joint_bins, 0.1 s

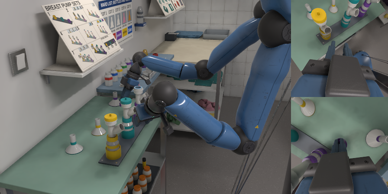R joints -2 36 67 17 -83 -40, 717 -130 902, 33 31 -89, 68 -74 0, 5. L joints 26 6 127 45 -108 -47, 489 251 1005, 50 -50 -71, -71 -71 0, 28. Torso joints 671. Base. Camera 190 1126 1485, 28 -88 -39, -95 -30 -2

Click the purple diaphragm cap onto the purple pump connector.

125 127 145 123 116 145 0 128 128 128 128 128 128 77 128 128 128 128
